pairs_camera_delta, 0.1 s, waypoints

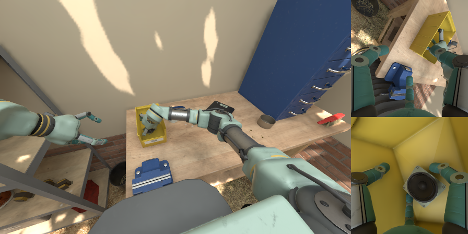R -183 56 745, -40 32 86, 65 76 2, 88, tips 0 -52 147, 45 26 146, -45 26 146. L -318 68 462, 24 28 93, 2 -96 28, 92, tips 0 54 146, 46 -27 147, -47 -27 147. Camera 601, 0 -72 -69

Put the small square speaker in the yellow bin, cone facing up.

R: position x=+0 y=-3 z=-2 grip=+1 thumb thumb_x=+0 thumb_y=+0 thumb_z=+0 index index_x=+1 index_y=+0 index_z=+0 middle middle_x=-1 middle_y=+1 middle_z=+0 | L: position x=+0 y=+0 z=+0 rotation rx=+0.0 ry=-0.1 rz=+0.1 grip=+1 thumb thumb_x=+0 thumb_y=+1 thumb_z=+0 index index_x=+0 index_y=+1 index_z=+0 middle middle_x=+0 middle_y=+0 middle_z=-1
